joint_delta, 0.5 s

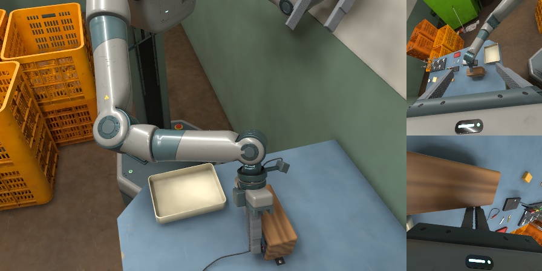R joints 45 42 -41 83 -152 89 -28, 733 -496 46, 34 -37 -86, 67 -55 50, 6. L joints 76 -10 -18 73 71 -109 116, 640 -163 467, -11 -74 -66, -78 47 -40, 128. Torso joints 734. Camera 856 -893 834, -40 58 -71, 82 57 0

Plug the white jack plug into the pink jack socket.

R519496470493510492517494 L499502501499500500498500
